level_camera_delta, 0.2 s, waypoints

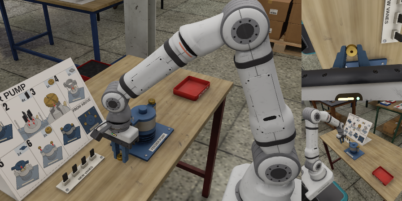R -90 654 682, 0 100 1, -84 0 53, 23. Camera 725, 0 55 84, 100 0 0

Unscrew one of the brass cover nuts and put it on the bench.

R500539499500536500477
